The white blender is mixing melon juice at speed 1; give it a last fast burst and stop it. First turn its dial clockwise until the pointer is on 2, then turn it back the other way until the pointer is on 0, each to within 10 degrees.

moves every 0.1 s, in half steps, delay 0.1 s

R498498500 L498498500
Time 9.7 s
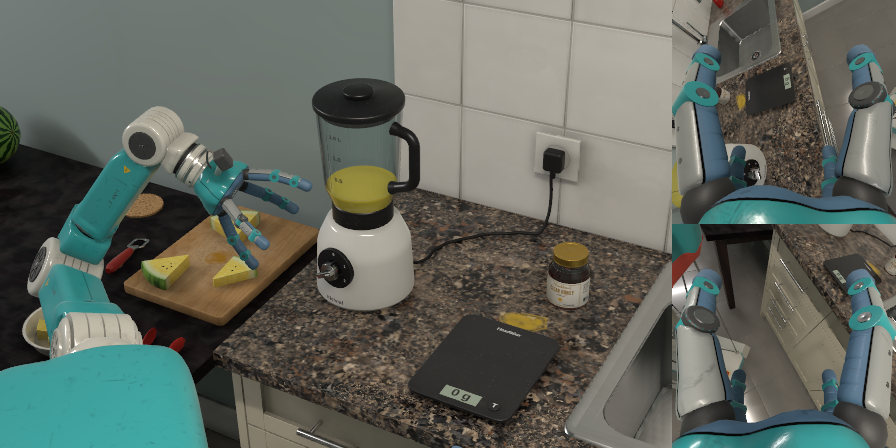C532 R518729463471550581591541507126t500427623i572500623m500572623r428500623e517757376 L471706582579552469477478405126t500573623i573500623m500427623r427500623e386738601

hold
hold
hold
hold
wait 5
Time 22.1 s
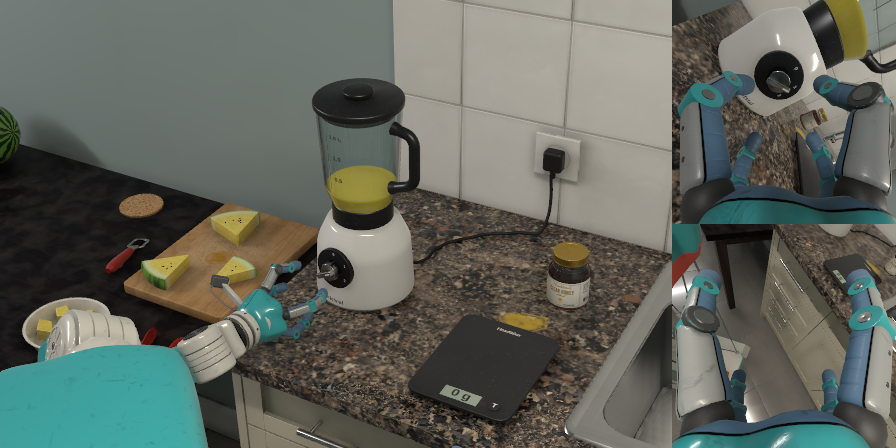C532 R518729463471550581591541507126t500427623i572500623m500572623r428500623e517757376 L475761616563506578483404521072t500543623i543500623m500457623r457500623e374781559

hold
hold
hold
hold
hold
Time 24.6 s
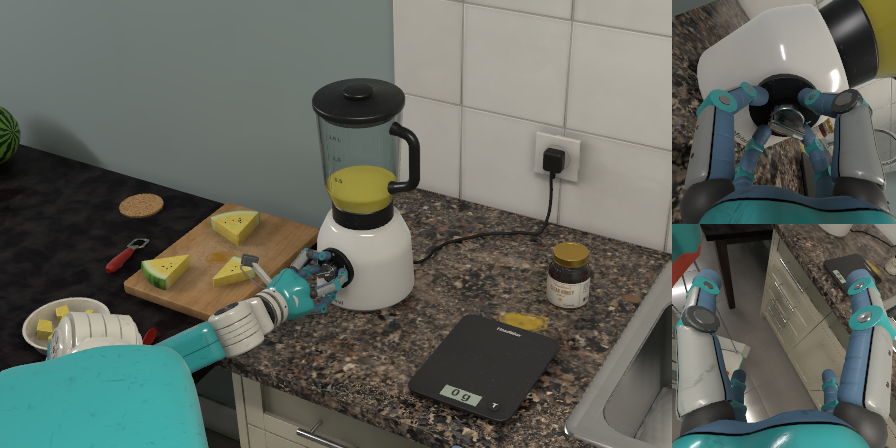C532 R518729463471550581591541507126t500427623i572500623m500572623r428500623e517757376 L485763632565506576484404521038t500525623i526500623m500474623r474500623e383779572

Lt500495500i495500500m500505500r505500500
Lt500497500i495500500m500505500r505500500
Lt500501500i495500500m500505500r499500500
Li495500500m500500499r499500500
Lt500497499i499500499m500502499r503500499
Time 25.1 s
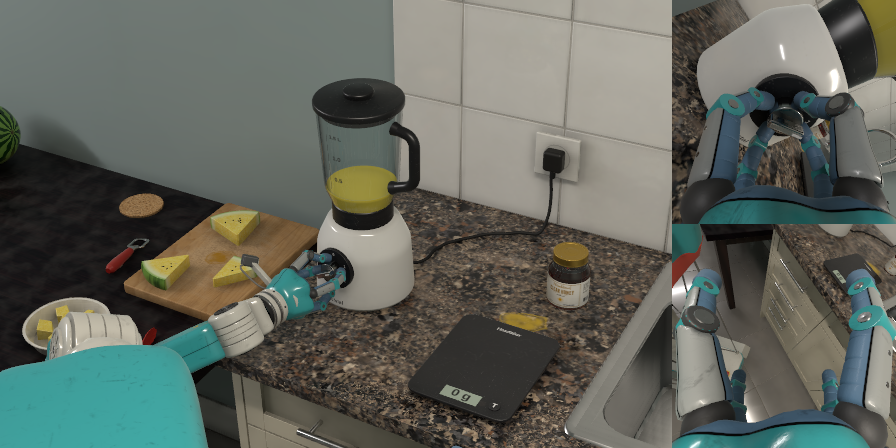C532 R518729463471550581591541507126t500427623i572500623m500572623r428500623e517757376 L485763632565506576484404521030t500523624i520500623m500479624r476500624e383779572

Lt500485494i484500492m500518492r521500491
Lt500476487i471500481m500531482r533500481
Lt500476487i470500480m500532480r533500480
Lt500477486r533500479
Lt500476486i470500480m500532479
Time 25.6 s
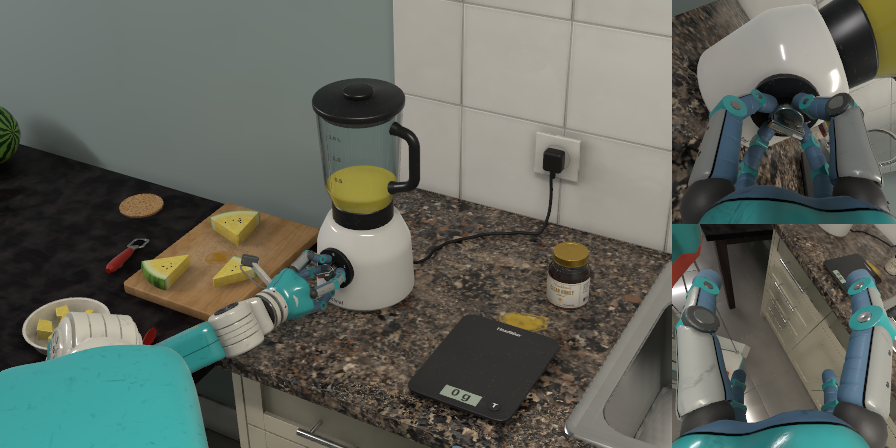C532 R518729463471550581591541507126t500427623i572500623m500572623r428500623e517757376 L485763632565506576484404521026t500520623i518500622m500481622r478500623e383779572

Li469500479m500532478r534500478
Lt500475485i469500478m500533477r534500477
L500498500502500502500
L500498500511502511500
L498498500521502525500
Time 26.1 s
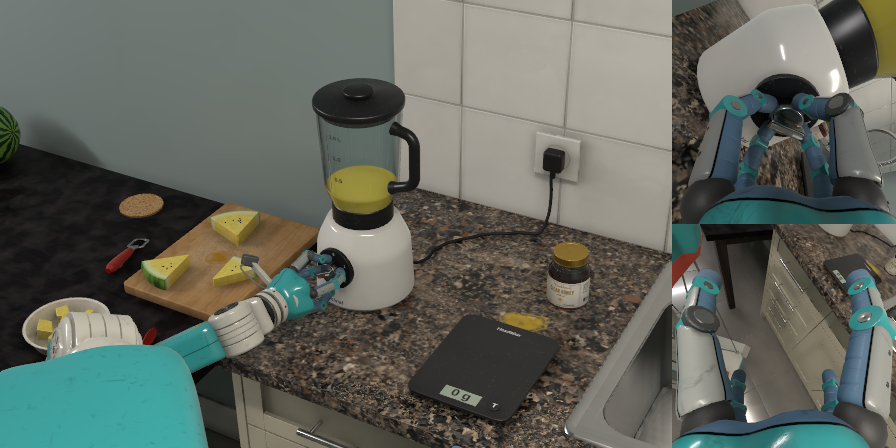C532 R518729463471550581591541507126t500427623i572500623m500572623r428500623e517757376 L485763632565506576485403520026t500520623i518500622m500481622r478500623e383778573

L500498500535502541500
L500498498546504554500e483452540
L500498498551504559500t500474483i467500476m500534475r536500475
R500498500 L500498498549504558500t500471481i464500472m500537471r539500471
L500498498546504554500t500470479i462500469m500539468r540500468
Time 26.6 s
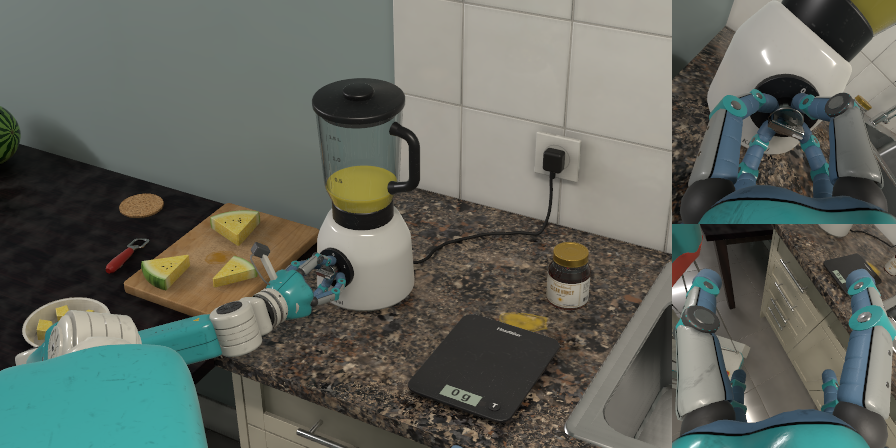C532 R518729463471550581591541507126t500427623i572500623m500572623r428500623e517757376 L485762633565505576528406483026t500520623i518500622m500481622r479500623e379765584

L500498498539504547500
L500498498530504534500m501539469
L500500498519502522500
L500500498511502511500
hold
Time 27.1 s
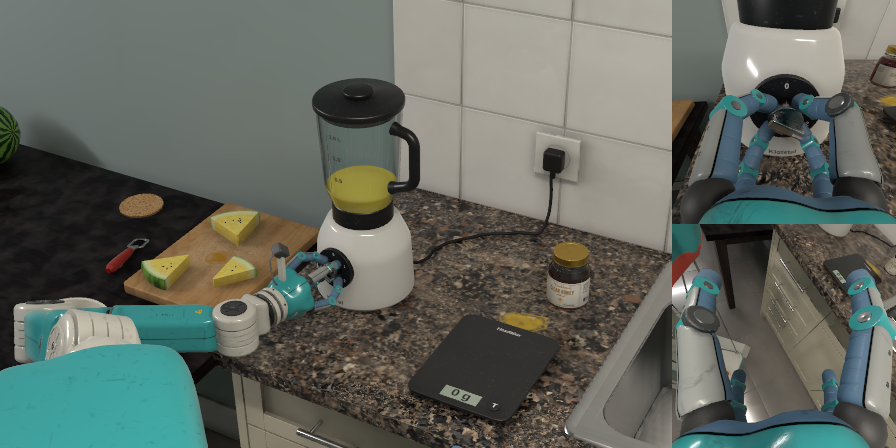C532 R518729463471550581591541507126t500427623i572500623m500572623r428500623e517757376 L485762633565506576556429458025t500520623i518500622m500481622r479500623e378755590

hold
L500500498498500500500
hold
hold
hold
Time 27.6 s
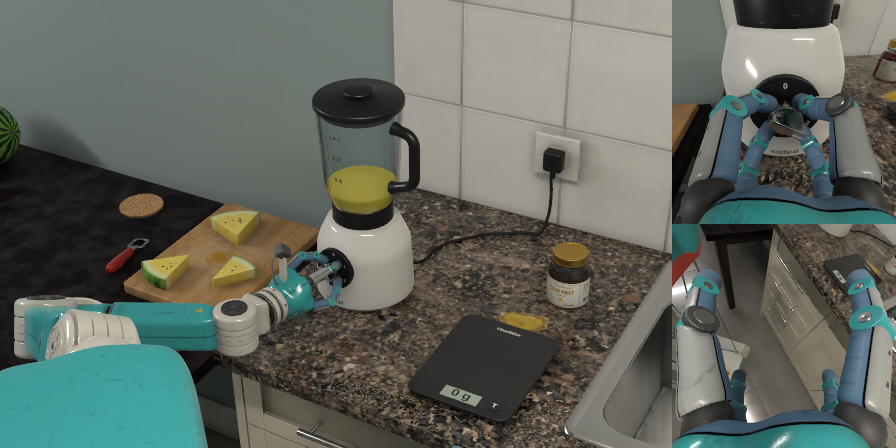C532 R518729463471550581591541507126t500427623i572500623m500572623r428500623e517757376 L485762633565506576556429457025t500520623i518500622m500481622r479500623e378754590

hold
hold
hold
Li463499470m501539469
Li463499470m501539469
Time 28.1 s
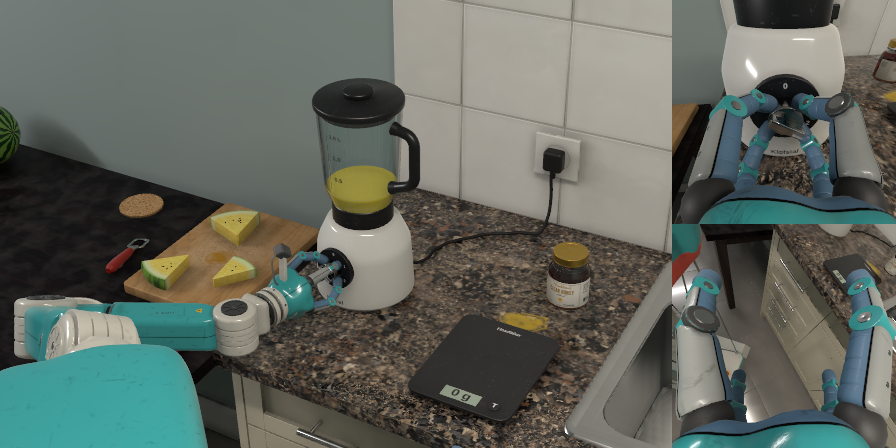C532 R518729463471550581591541507126t500427623i572500623m500572623r428500623e517757376 L485762633565506576556429457025t500520623i518500622m500481622r479500623e378754590

L500500498498500498500i463499470m501539469r540499469
L500500498486500484500i463499470m501539469r540499469
L500500498472498466500i463499470m501539469r540499469
L500500498454496446500i463499470m502539469r540499469e503568454
L500500498440496430500i463499470m502539469r540499469
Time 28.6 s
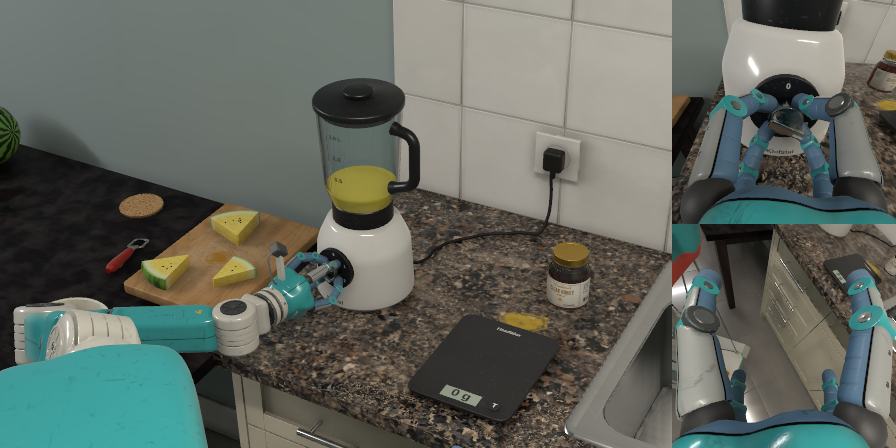C532 R518729463471550581591541507126t500427623i572500623m500572623r428500623e517757376 L485762633565506576545416468025t500520623i518500622m500481622r479500623e378762586

L498500498433496421500i463499470m502539468r540499468
L498500500431494421500i463499470m502539468r540499468
L498498500431494421500i463499470m502539468r540499468e534578432
L498498500433494421500i463499470m502539468r540499468
L498498500433494421500i463499470m502539468r540499468
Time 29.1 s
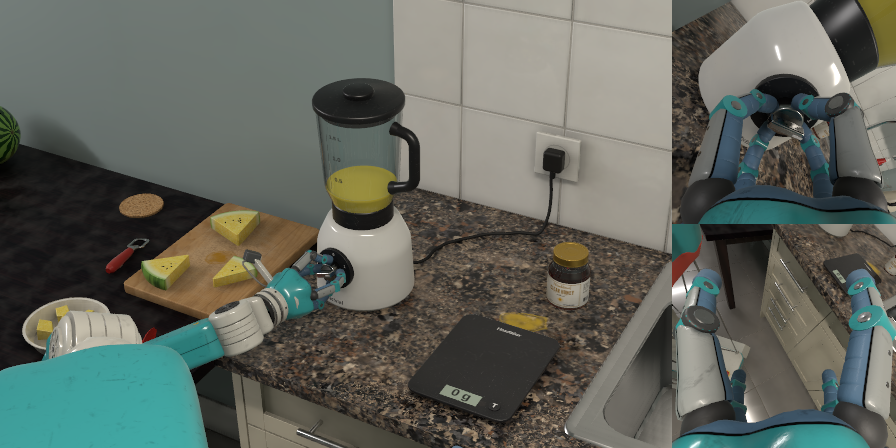C532 R518729463471550581591541507126t500427623i572500623m500572623r428500623e517758376 L486763632565506576478406527025t500520623i518500622m500481622r479500623e386782569

L498498500435494424500i463499470m502539468r540499468
L498498500440494430500i463499470m502539468r540499468
L498498500449496439500i463499470m502539468r540499468
L498498500461496455500i463499470m502539468r540499468
L498498500474498469500i463499470m502539468r540499468
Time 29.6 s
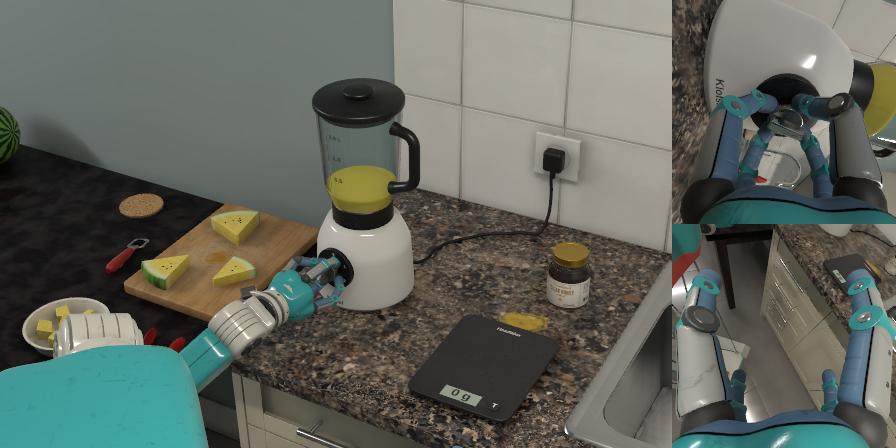C532 R518729463471550581591541507126t500427623i572500623m500572623r428500623e517757376 L486763632565506576432461562025t500519622i518500622m500481622r479500623e397792555

L496498502486500484500i463499470m502539468r540499468
Li463499470m502539468r540499468
L496498502500500500500i463499471m502539468r540499468
Li463499471m502539468r540499468
Li463499471m502539468r540499468
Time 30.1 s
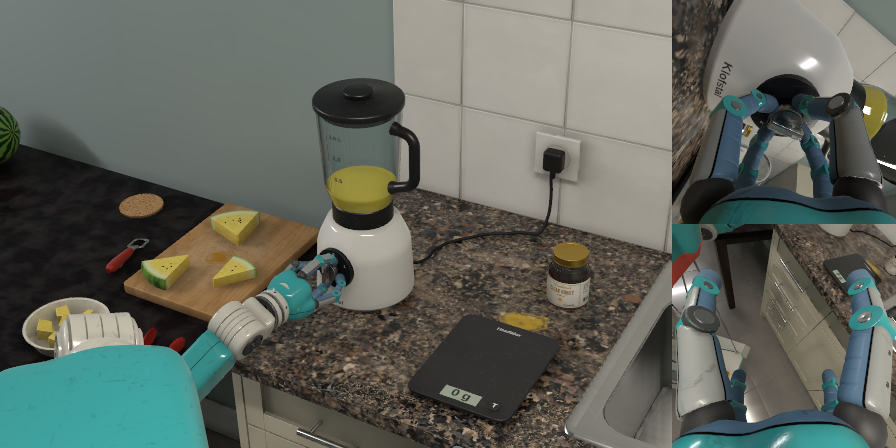C532 R518729463471550581591541507126t500427623i572500623m500572623r428500623e517757376 L486763632565506575428475564025t500519622i518500622m500481622r479500623e398793554

L498496500i463499470m502539468r540499468e484490516
Li463499470m502539468r540499468e464478534
Li463499471m502539468r540499469e454468547
Li463498471m502539468r540499469e454462551
Li463498471m502539468r540498469e455458553
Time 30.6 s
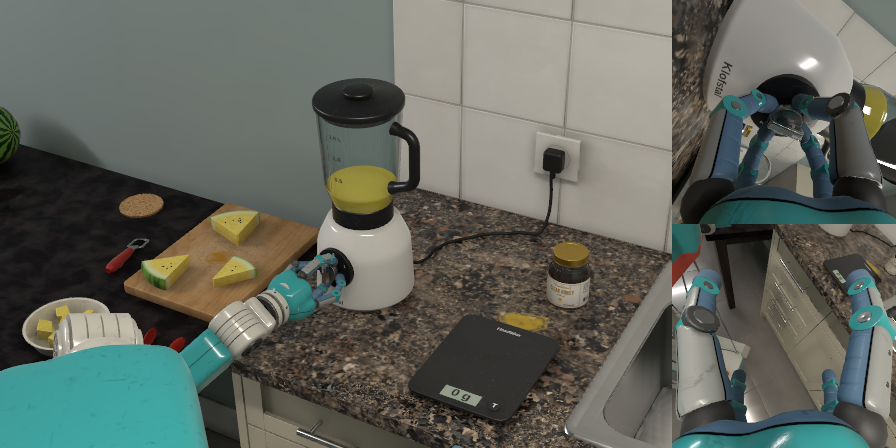C532 R518729463471550581591541507126t500427623i572500623m500572623r428500623e517757376 L486763632565506576427475564025t500519622i518500622m500481622r479500623e391787562

L498498500i463498470m502539467r540498468e460454552
Li463498470m502539467r540498468e464452552
L500498498i463498470m502539467r540498468e467448554
Lt501471480i463498470m502539467r540498468e471442555
L500498498498502500500t501471480i463498471m502539468r540498469e473438553
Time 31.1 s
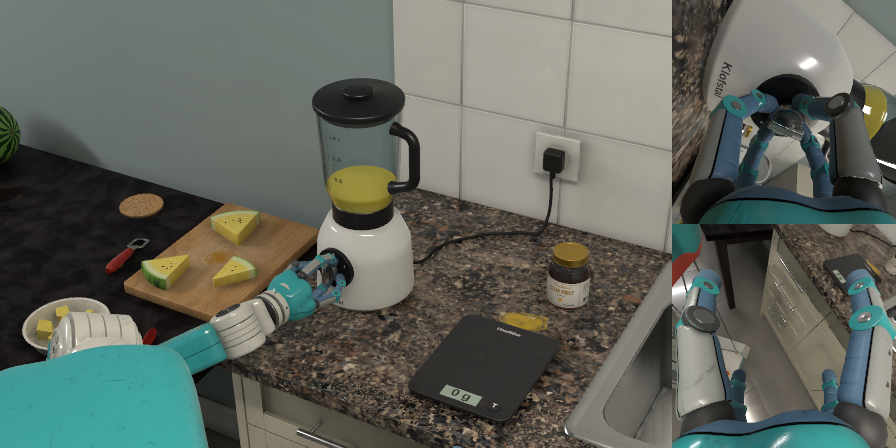C532 R518729463471550581591541507126t500427623i572500623m500572623r428500623e517757376 L486763632564505576427474563025t500520622i518500622m500481622r479500623e382774576

Li463498471m503539468r540498469e480434552
L500500498i463498470m503539467r540498468e486430553
Lt500484492i478499488m502523487r524499488e491444541
L498500496t500499500i499500500m500501500r501500500
L498500496500502502500t500501500i501500500m500499500r499500500
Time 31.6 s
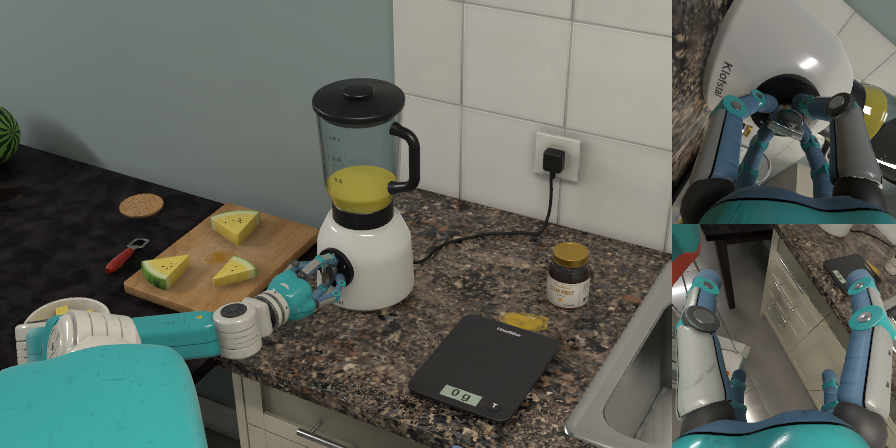C532 R518729463471550581591541507126t500427623i572500623m500572623r428500623e517757376 L486763632565505576427475563026t500520623i518500622m500481622r478500623e379760587

L498498496t500502500i502500500m500498500r498500500
L495498491t500502499i503500499m500497499r498500499
L488496484t500507499i510500500m500492500r494500499
L475494475t500517499i518500500m500484500r484500499
L464492465t500523500i524500501m500477501r479500500
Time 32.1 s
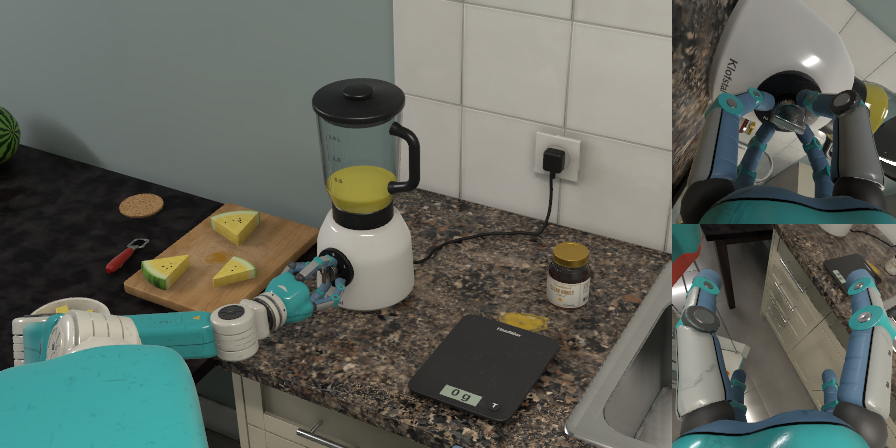C532 R518729463471550581591541507126t500427623i572500623m500572623r428500623e517757376 L484763629565506576428474564040t500528623i525500622m500474622r472500623e375760585

L451486458t500516500r484500500
L439480454
L433476458
L434476466e436464460
L449480476e451438490
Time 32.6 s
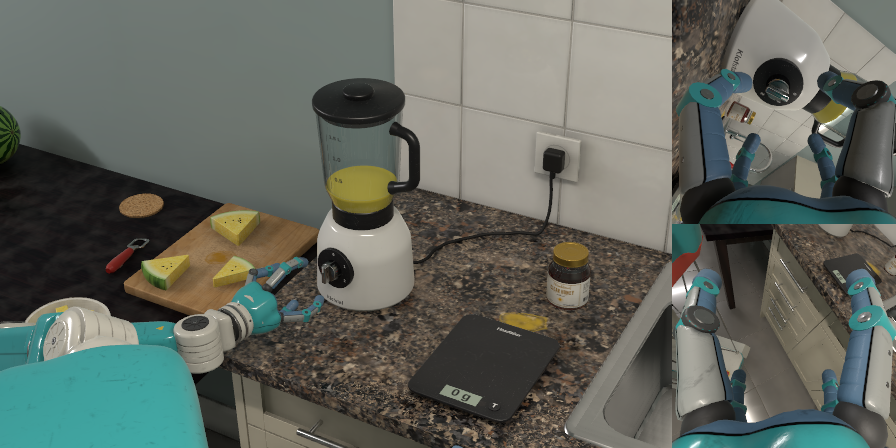C532 R518729463471550581591541507126t500427623i572500623m500572623r428500623e517757376 L469759618565506576428474564079t500547623i546500623m500454623r454500623e360754576

L469488486e476410529
L482492496e503390555
L484494502500496502500e533356578
Re500502502 L486496498500498500500e572330589
L497498492498502498500e578370568
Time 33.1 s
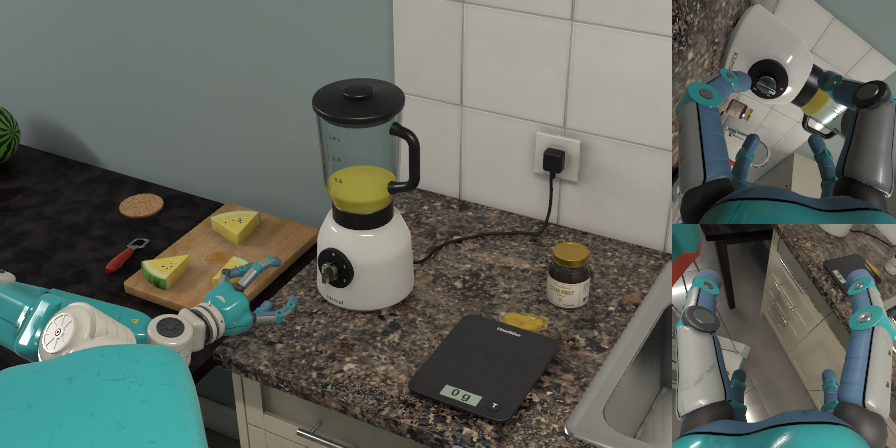C532 R518729463471550581591541507126t500427623i572500623m500572623r428500623e517758376 L461756616564506576427473563080t500547623i546500623m500454623r454500623e364720591

Le543446529
hold
hold
hold
L500498500
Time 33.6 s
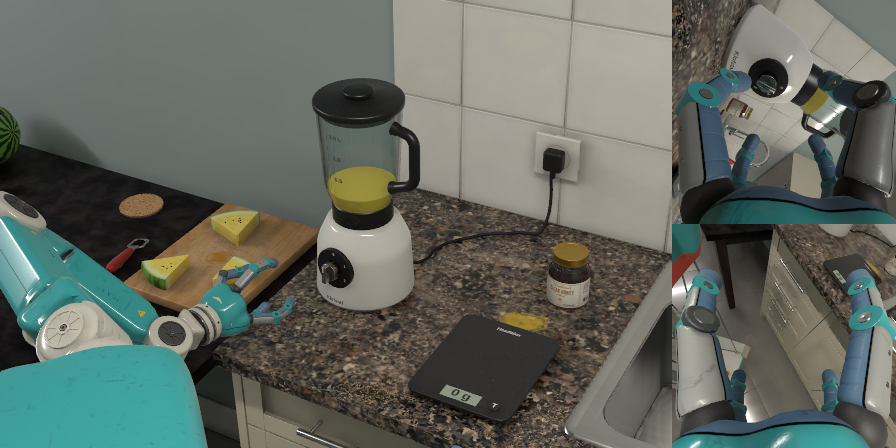C532 R518729463471550581591541507126t500427623i572500623m500572623r428500623e517758376 L461756615565506576428475564080t500547623i546500623m500454623r454500623e369713595

hold
hold
hold
hold
hold
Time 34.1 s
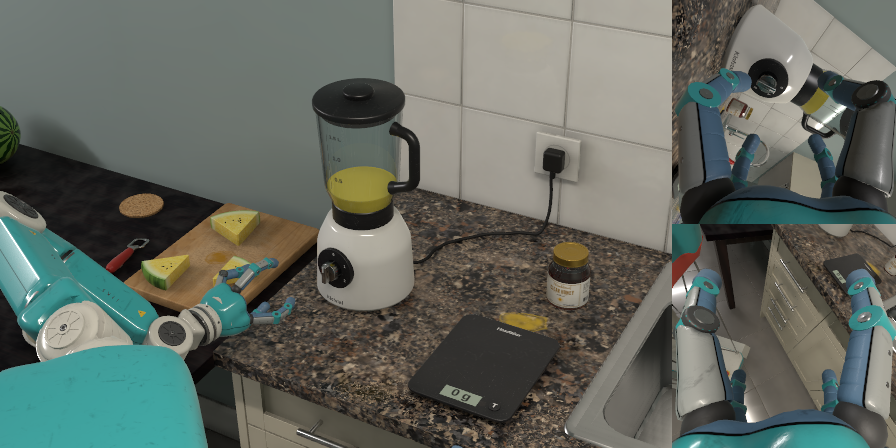C532 R518729463471550581591541507126t500427623i572500623m500572623r428500623e517758376 L462757615565506576428474564080t500547623i546500623m500454623r454500623e369713595

hold
hold
hold
hold
hold
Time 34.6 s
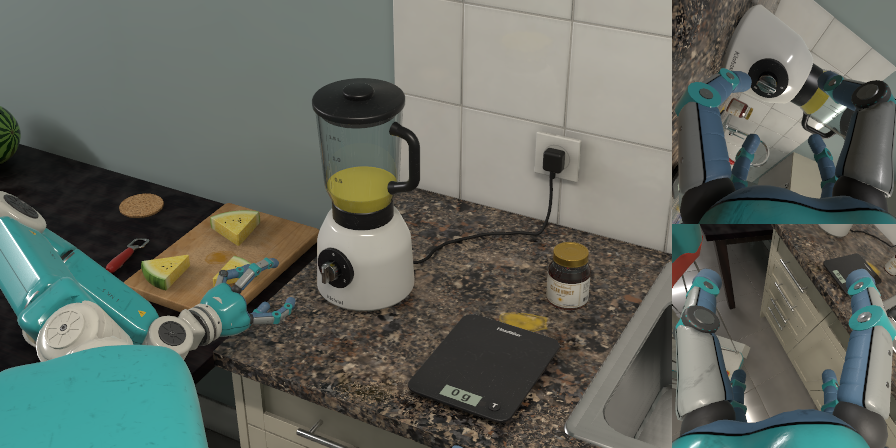C532 R518729463471550581591541507126t500427623i572500623m500572623r428500623e517758376 L461757615565506576428474564080t500547623i546500623m500454623r454500623e369713595

done
